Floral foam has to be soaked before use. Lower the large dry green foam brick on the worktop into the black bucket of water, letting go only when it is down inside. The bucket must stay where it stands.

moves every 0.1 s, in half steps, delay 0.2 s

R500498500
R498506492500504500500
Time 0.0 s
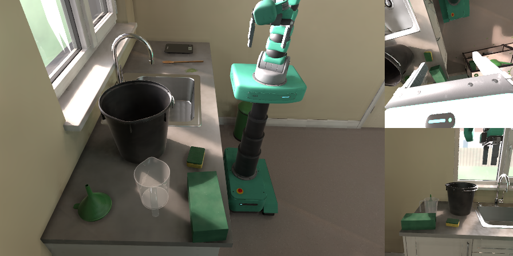C540 R570588467501600500600499499110e595513522

R495516478498508502500
R491528460496514504500
R487540448494518504500
R486550434492522504500
R482556421490526506500
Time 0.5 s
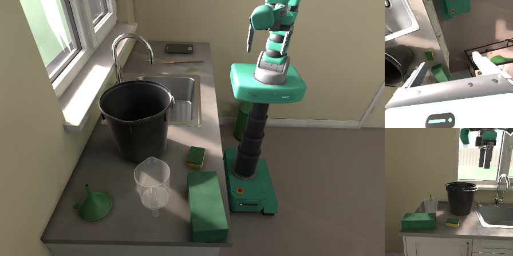C540 R568594459499600498599501490110e594516515

R482560417490530508500
R478562415488532508500
R478562415488532508500
R474562417488532510500
R474564417488532510500
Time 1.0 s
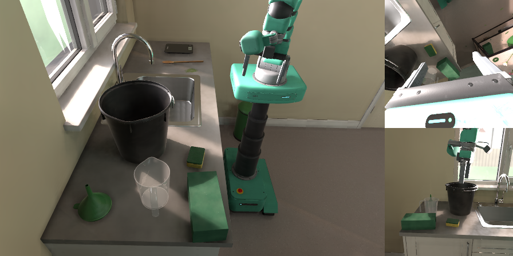C540 R562610438492599492593505463110e593525495

R474562417486534510500
R474562419486534508500
R472562419486534510500
R472564421486534510500
R474564421486532510500
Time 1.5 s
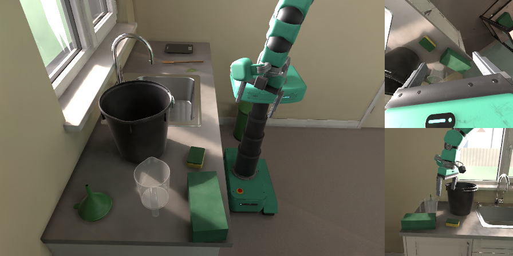C540 R554627416481597488577507436110e592539475

R472566421486532510500
R474566421486532510500
R478568423486530508500
R478568423486528508500
R482566431488526508500
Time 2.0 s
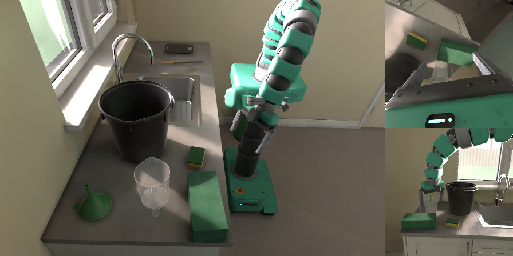C540 R547645395469594486554505416110e589559457

R484556436488522506500
R487546448488518506500
R491538460490514504500
R497520476494508504500
R498508492
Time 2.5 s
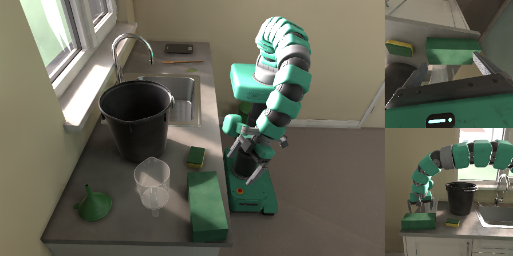C540 R542660380461591486536501407110e582579445

hold
R500494500498500500500
R500496500498500500460
R488500504498500500460
R468504509500500500460
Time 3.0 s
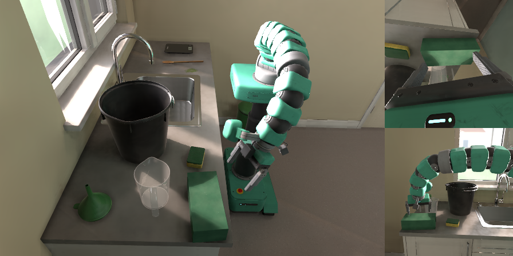C540 R542661379460590485535500406110e582581444

R442512516
R421520520500500500460
R407522525498500500460
R401524527498500500466
R403524527
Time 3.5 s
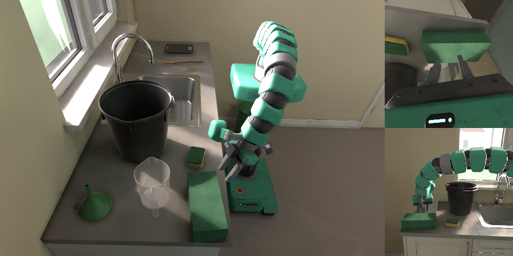C540 R526666383460591485535500406030e571582446

R401526525e426530516
R403528525
R407528525500502498500
R423532520
R444540514498500500500
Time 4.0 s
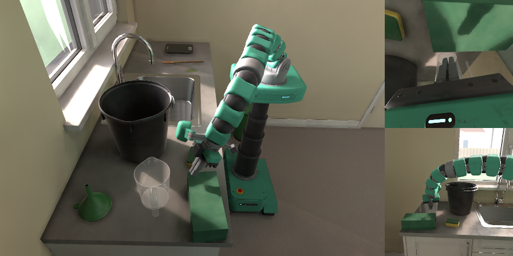C540 R500673390461591486534500406003e552589450

R472546509
R492546506
R514538506
R530526511
R541512519
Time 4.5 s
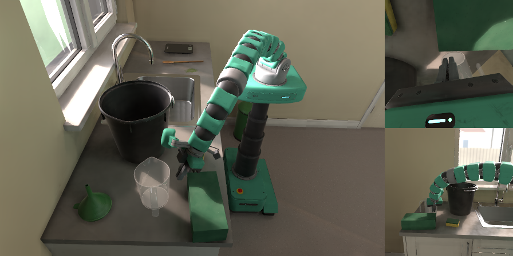C540 R494685393461591486534500406003e546597450

R547504527
R549500527
R553498527
R555496524
R557498520
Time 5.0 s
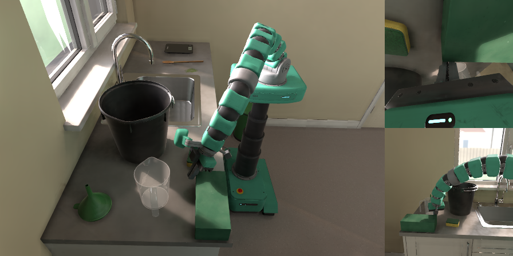C540 R506687399461591485534499406003e557591451

R558498518
R556496512
R550500511
R538498507
R524496503
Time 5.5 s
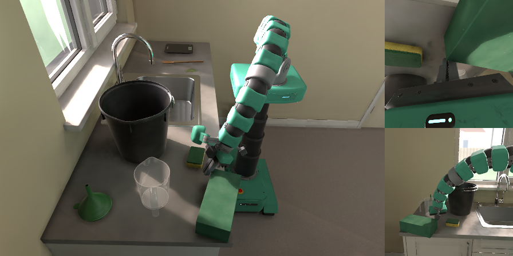C540 R521687402461591485534499406003e571586451

hold
hold
hold
hold
hold
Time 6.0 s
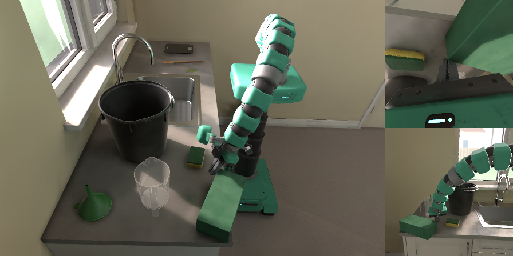C540 R524687402461591485534499406003e573586450

R502494502
hold
hold
hold
R500484500
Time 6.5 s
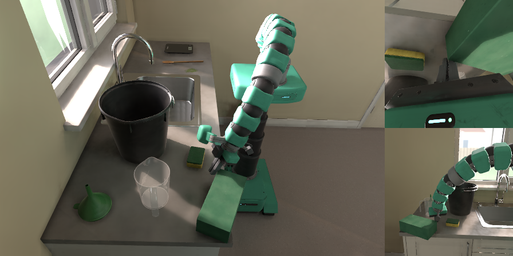C540 R524687402461591485534499406003e574585450

R500470500
R502460502498502500500
R502458502494504500540
R506468500486506502540
R510482498478508501540
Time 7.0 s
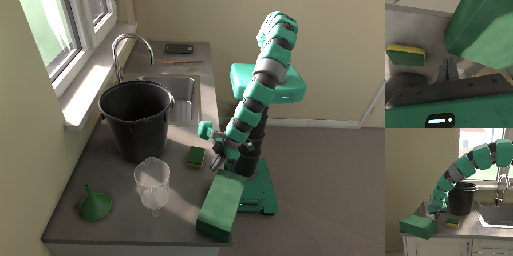C540 R524680402461590484533497406003e575580452

R518492494470512501540
R522498495466514501540
R528506497466514503537
R530506497466514503500
R530504497466514503500
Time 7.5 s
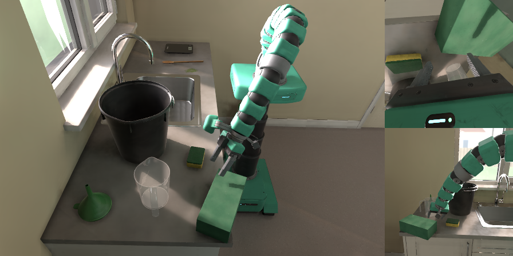C540 R529679401456583465523473407110e585579456

R530506499466514501500
R534508495464514501500
R534510497466514503500
R534508497466514503500
R534510497466514503500
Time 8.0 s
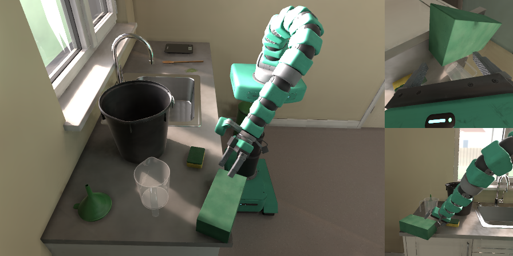C540 R538681399449567447512444418109e603589457

R534508497464514501500e564558500
R538508493464514501500e548544489
R534512497466516503500
R534514499468516503500
R534512499466514503500
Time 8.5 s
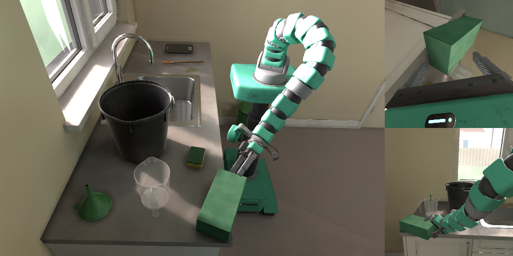C540 R547684398439547436504421439109e619604457

R534512499464514501500
R532514499464514501500
R530514499466514503500e519548471
R528514499466514503500
R526514499464514501500
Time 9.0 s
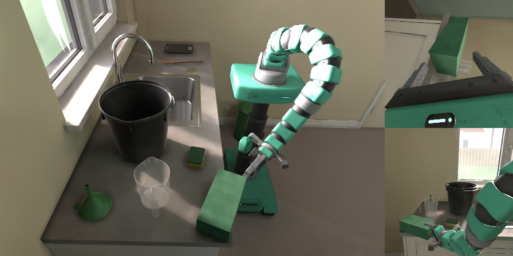C540 R555688397429524433499406466109e628617452

R520514501466514501500
R514510500468512503500
R510506500472510503500
R506504502480508501500
R502502504490504500500
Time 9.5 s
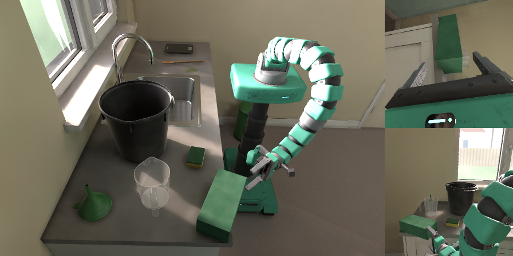C540 R560691397421503439500400495109e632631446

R502498500496500500500
hold
R500496500
R498496500
R488496494
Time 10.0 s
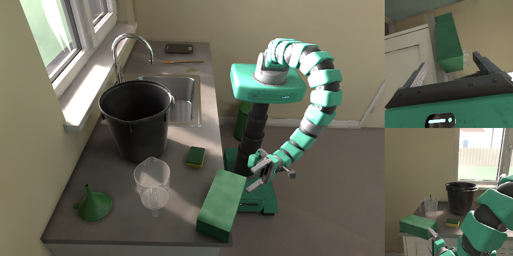C540 R560692397420500440500400500109e632634445

R476498485
R463498477
R453498471
R449498469
R449498471500498500482
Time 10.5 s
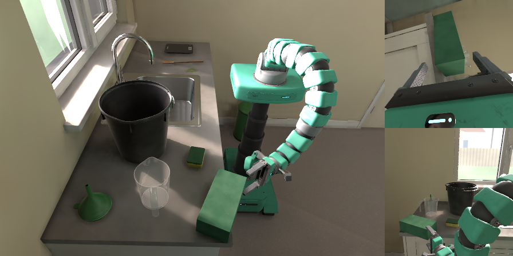C540 R553692393420500441500400500109e623634443

R459498475
R471498481
R484498492
hold
R500498502502500500500
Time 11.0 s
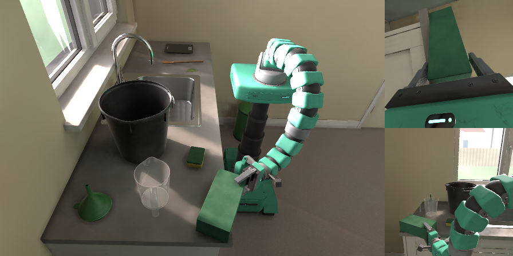C540 R543692387420500440500400501091e611634440

R502498502502500500468
hold
hold
hold
hold
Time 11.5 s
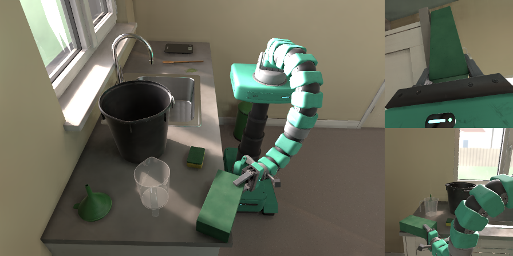C540 R543692387420500440500400500061e612634440

hold
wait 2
R500484502500500500497
R498470502502498500496
R494450502506496502509
R490436504510494502497
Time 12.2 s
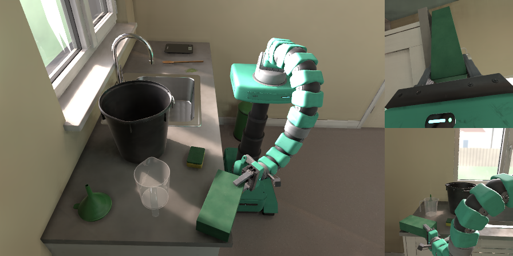C540 R543689387421501439500400499058e612631441

R486420508516490504500
R478408511522488505500
R468404515524488505500
R461402519524486505500
R457402521524486505500
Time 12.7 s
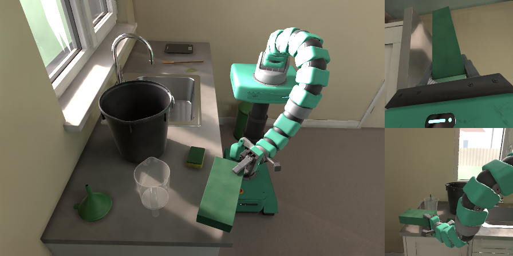C540 R538669389427510433503402482056e610608448

R453406527526488505500e494418556
R449408529526488505500
R449408531524488505500
R447410533524490505500
R449410533524490505500
